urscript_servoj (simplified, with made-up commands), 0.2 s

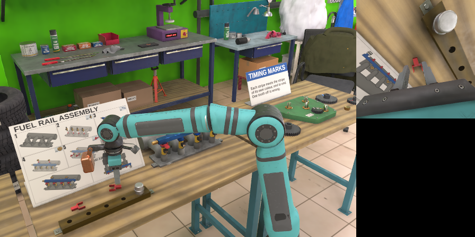R joints -41 8 93 0 80 -21, 566 445 51, 0 0 -100, -89 46 0, 33. Base. Camera -399 882 816, 71 -55 -44, -62 -78 -2
servoj([-0.7215, 0.1321, 1.6183, 0.0006, 1.3901, -0.3710])
rq_move(178)
set_base([0.000, 0.000, 0.0000])

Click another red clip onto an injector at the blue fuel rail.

servoj([-0.7209, 0.1363, 1.6623, 0.0007, 1.3413, -0.3725])
set_base([0.000, 0.000, -0.0001])
